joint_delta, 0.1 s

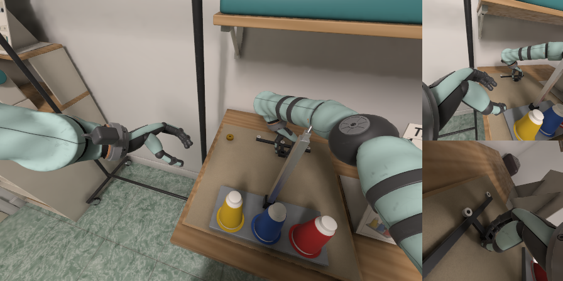R joints 103 30 -116 38 149 -124 172, 616 -269 802, -20 6 -98, -33 -94 1, 22, tips 13 21 105, 18 56 106, 4 56 106. L joints 155 71 -146 136 138 14 34, 443 61 1003, -15 -75 -64, -98 19 0, 40, tips 12 -13 105, 20 -66 105, 6 -66 106. Torso joints 160. Base. Head 0 31. Camera 208 0 1274, 71 0 -71, 0 -100 0

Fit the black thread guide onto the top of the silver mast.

R502501501503503498502483t501514496i499490497m500496498 L501500500500500500500499t500500500i500500501m500500500 B500500500
